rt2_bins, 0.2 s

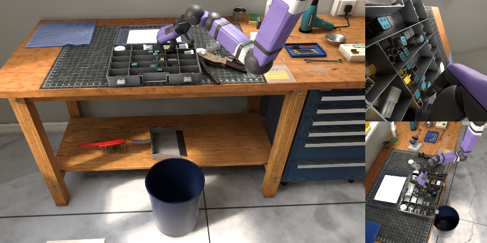R 390 -382 968, 1 -50 -87, 100 2 0, 1, tips 15 33 122, 16 62 122, 6 36 87, -8 32 78, -18 32 70. Camera 376 884 1594, -4 -77 -64, -100 5 0

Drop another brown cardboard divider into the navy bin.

0 128 128 118 128 128 128 250 128 128 128 128 128 128 128 128 128 128 128 128 128 128 128
